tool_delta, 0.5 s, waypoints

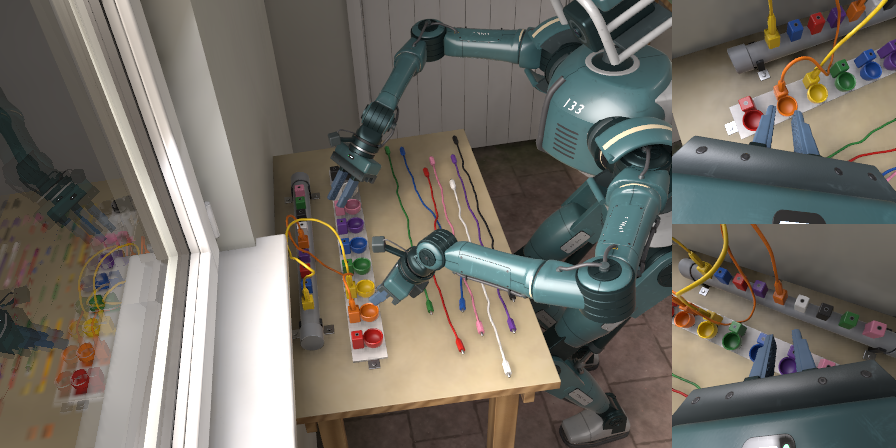R -118 1056 1253, -53 77 -35, -62 -7 78, 24. L -35 1080 971, -55 80 25, 49 6 87, 24. Base. Camera 1182, -8 67 74, 99 11 0

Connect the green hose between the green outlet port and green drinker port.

R392550434501451458500 L475535489501448541500 B500500500
